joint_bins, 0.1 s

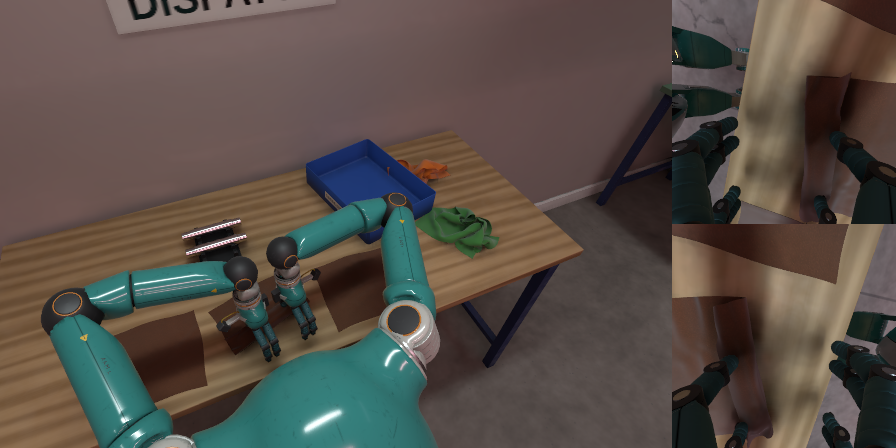R joints 102 60 -64 131 101 -93 -91, 338 -112 52, -10 -1 -99, -99 -9 10, 101, tips 0 -59 146, 12 59 146, -12 58 146. L joints 123 42 -84 118 -73 77 105, 333 -10 53, -10 -1 -99, 99 9 -10, 100, tips 0 59 145, 12 -58 146, -12 -58 146. Torso joints 411. Base. Camera -181 104 977, 58 -37 -72, -53 -85 1

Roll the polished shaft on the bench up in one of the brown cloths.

128 128 128 130 128 128 129 202 128 128 128 128 128 128 128 128 128 128 127 128 129 128 128 129 201 128 128 128 128 128 128 128 128 128 128 128 128 128
